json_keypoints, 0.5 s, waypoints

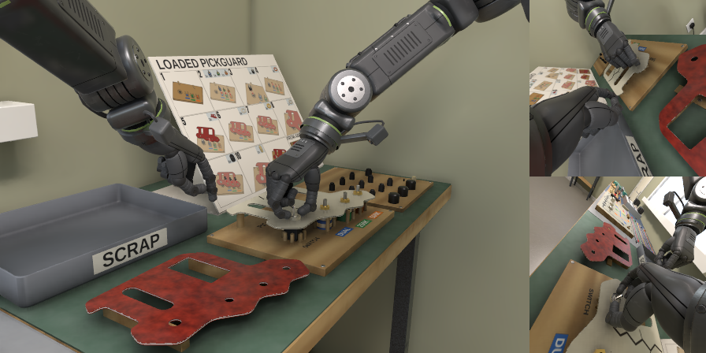R 433 42 30, 1 6 -100, 0 100 6, 7, tips 14 24 90, 15 52 91, 5 36 61, -8 34 54, -18 33 49. L 496 190 66, 13 4 -99, -27 96 0, 0, tips 28 -66 80, 24 -92 102, 5 -33 54, -8 -32 50, -19 -32 46. Base. Camera -68 461 273, 78 -57 -26, -59 -81 1
{"right": {"points": [432.5, 35.3, 150.3, 433.2, 28.5, 29.7, 433.2, 55.7, 31.3], "thumb": [14.2, 24.1, 90.0], "index": [15.0, 51.7, 91.0], "middle": [5.4, 36.1, 61.4], "ring": [-8.1, 33.8, 54.5], "little": [-17.9, 33.0, 49.3]}, "left": {"points": [480.1, 185.9, 185.1, 493.2, 199.9, 66.2, 498.5, 180.6, 66.2], "thumb": [27.5, -65.7, 79.8], "index": [23.9, -92.4, 102.2], "middle": [4.6, -33.3, 54.1], "ring": [-8.3, -31.9, 49.6], "little": [-18.5, -32.0, 45.9]}, "base": [0.0, 0.0, 0.000]}

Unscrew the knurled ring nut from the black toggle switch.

{"right": {"points": [438.9, 37.9, 149.6, 440.8, 36.5, 29.2, 426.0, 49.9, 30.5], "thumb": [14.8, 31.8, 88.4], "index": [16.0, 46.3, 89.1], "middle": [5.4, 36.2, 57.3], "ring": [-8.1, 33.9, 50.5], "little": [-18.1, 34.2, 45.3]}, "left": {"points": [480.1, 186.1, 184.7, 493.2, 200.3, 65.8, 498.6, 180.7, 65.8], "thumb": [27.5, -65.8, 79.6], "index": [23.8, -91.5, 102.4], "middle": [4.6, -33.3, 54.0], "ring": [-8.4, -32.0, 49.5], "little": [-18.4, -31.6, 46.3]}}
